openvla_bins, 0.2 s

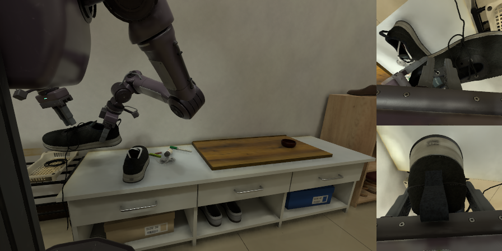R -369 36 786, -49 81 33, 24 49 -84, 81. L -443 -13 669, 27 85 45, -91 8 40, 16. Base. Camera 808, 2 -97 -25

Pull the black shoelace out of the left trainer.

128 128 128 128 128 128 166 122 117 150 116 93 109 32 128 128 128
